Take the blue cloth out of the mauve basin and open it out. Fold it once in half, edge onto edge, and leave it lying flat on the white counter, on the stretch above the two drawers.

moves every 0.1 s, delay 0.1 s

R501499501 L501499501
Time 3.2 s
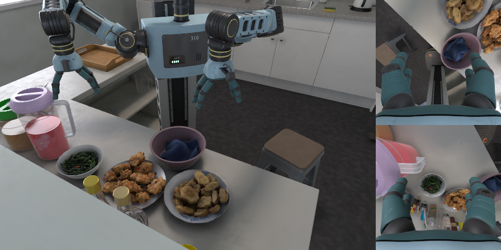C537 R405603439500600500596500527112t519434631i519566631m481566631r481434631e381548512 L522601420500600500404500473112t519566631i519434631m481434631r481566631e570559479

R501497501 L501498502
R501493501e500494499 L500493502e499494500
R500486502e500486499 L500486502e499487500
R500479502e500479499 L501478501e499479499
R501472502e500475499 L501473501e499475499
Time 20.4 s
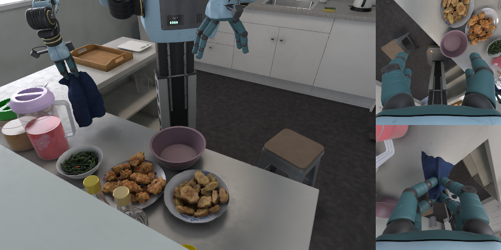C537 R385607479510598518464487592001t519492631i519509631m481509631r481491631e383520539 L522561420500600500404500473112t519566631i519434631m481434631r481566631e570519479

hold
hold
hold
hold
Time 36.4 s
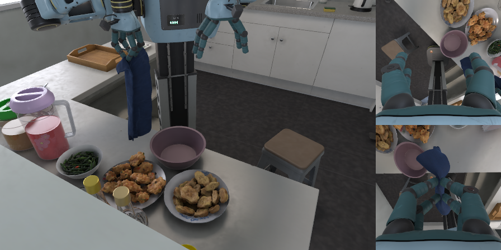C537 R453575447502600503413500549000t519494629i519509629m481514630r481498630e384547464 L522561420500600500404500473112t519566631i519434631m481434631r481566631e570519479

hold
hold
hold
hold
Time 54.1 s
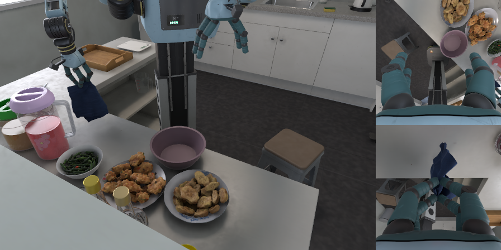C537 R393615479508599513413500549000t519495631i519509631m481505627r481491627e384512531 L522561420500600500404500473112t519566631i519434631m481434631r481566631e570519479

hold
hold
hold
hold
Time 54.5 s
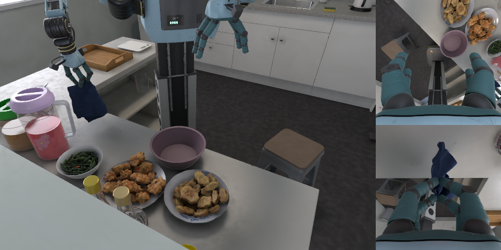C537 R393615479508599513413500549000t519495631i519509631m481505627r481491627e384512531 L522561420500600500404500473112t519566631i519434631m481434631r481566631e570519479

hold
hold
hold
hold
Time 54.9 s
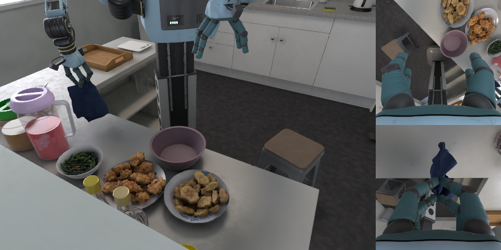C537 R393615479508599513413500549000t519495631i519509631m481505627r481491627e384512531 L522561420500600500404500473112t519566631i519434631m481434631r481566631e570519479

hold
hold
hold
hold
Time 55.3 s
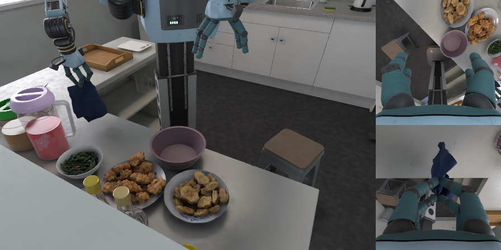C537 R393615479508599513413500549000t519495631i519509631m481505627r481491627e384512531 L522561420500600500404500473112t519566631i519434631m481434631r481566631e570519479

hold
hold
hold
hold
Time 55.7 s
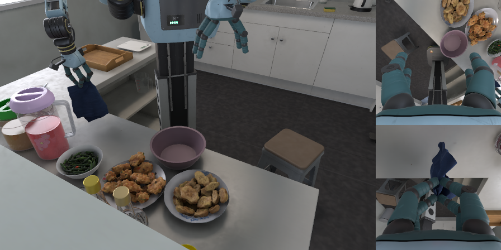C537 R393615479508599513413500549000t519495631i519509631m481505627r481491627e384512531 L522561420500600500404500473112t519566631i519434631m481434631r481566631e570519479

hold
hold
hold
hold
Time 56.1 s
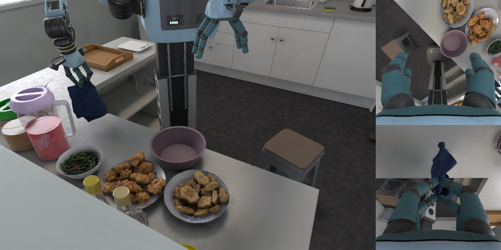C537 R393615479508599513413500549000t519495631i519509631m481505627r481491627e384512531 L522561420500600500404500473112t519566631i519434631m481434631r481566631e570519479

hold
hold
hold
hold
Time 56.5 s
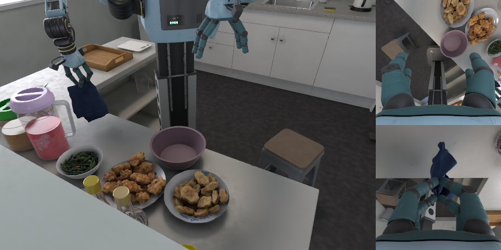C537 R393615479508599513413500549000t519495631i519509631m481505627r481491627e384512531 L522561420500600500404500473112t519566631i519434631m481434631r481566631e570519479

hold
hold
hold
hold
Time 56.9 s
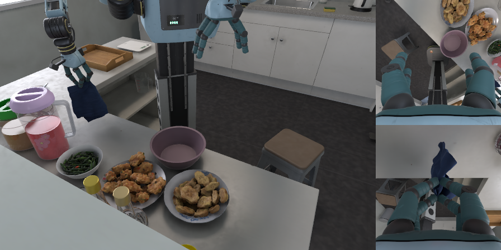C537 R393615479508599513413500549000t519495631i519509631m481505627r481491627e384512531 L522561420500600500404500473112t519566631i519434631m481434631r481566631e570519479

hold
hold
R500507494499500504500
R500516487498500508500
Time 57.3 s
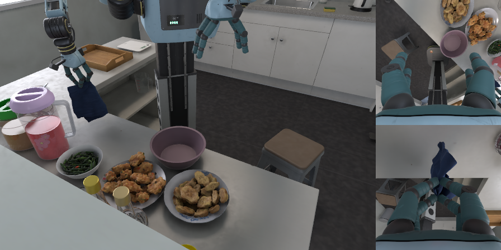C537 R393615479508599513413500549000t519495631i519509631m481505627r481491627e384512531 L522561420500600500404500473112t519566631i519434631m481434631r481566631e570519479

R505525484498500510500
R511529485499500509500e479518460
R519531488501500509500e478526456
R525532489501500509500e479534452
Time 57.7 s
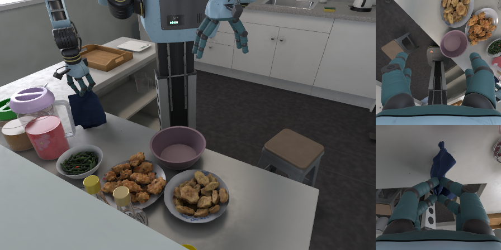C537 R395624474497599512413491549000t519495631i519509631m481505627r481491627e378515520 L522561420500600500404500473112t519566631i519434631m481434631r481566631e570519479

R530532489502499509500e481542449
R533532488501499509500
R534532488502500509500
R534532488502500509500
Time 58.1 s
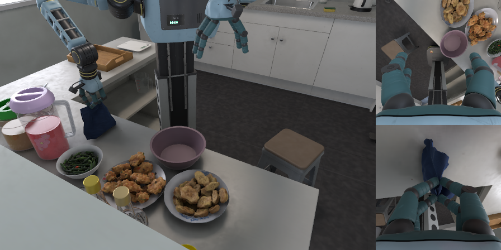C537 R405636469486598515414480548000t519495631i519509631m481505627r481491627e371529503 L522561420500600500404500473112t519566631i519434631m481434631r481566631e570519479

R535531487502500509500
R535529487501499509500
R535526487501499508500
R535524487502499507500
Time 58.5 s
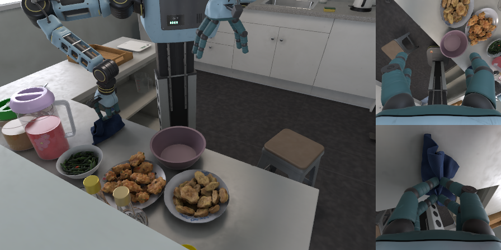C537 R416647464475595518417470547000t519495631i519509631m481505627r481491627e372550485 L522561420500600500404500473112t519566631i519434631m481434631r481566631e570519479

R536522486502500507500
R536521485502500507500
R535521485502499507500
R535521485502499506500
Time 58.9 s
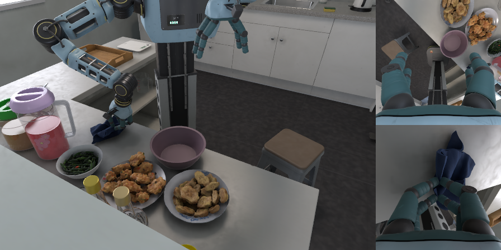C537 R428655459467592521420461546000t519495631i519509631m481505627r481491627e381568473 L522561420500600500404500473112t519566631i519434631m481434631r481566631e570519479

R535521485502499506500
R533519486501499505500
R523513491501500504500
R512505497500500502500
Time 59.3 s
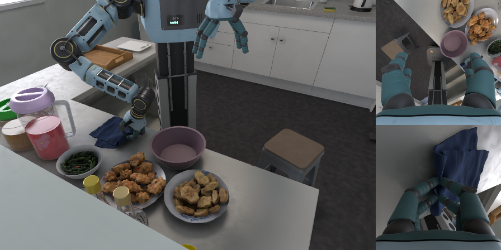C537 R440663454460589523423454543000t519495631i519509631m481505627r481491627e395581465 L522561420500600500404500473112t519566631i519434631m481434631r481566631e570519479

hold
hold
hold
hold
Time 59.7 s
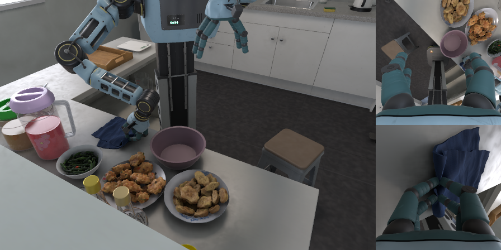C537 R442663453459588523423453544000t519495631i519509631m481505627r481491627e399584464 L522561420500600500404500473112t519566631i519434631m481434631r481566631e570519479

R501499500
Rt500521487i500467478m500479487r500522488
R501498500t500504495i500486492m500495497r500507497
R501497501t500488500i500507499m500512503r500492503
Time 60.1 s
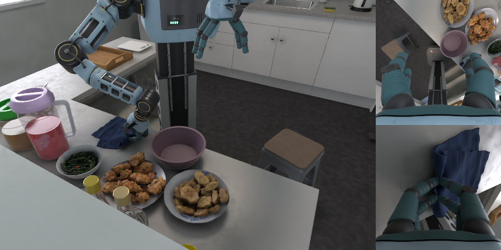C537 R442663453459588523423453543000t519495631i519509631m481506627r481491627e399584464 L522561420500600500404500473112t519566631i519434631m481434631r481566631e570519479

R501496501t500484500i500513500m500516504r500487504
R501495501499500499500t500483501i500516501m500519504r500485504
R502491500498500497500t500490501i500511502m500511503r500491503
R502486500497500495500t500497501i500504501m500504501r500496501
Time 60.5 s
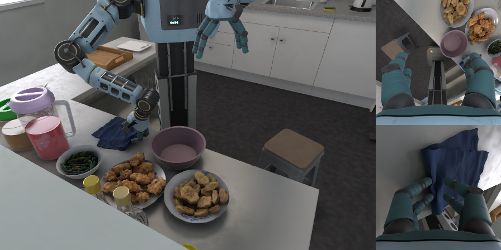C537 R442662453460589522423454544025t519479631i519520631m481520631r481480631e398583464 L522561420500600500404500473112t519566631i519434631m481434631r481566631e570519479

R501478501495500492500t500501500
R498474502494500490500r500501500
R490474506493500488500
R480478511493500487500
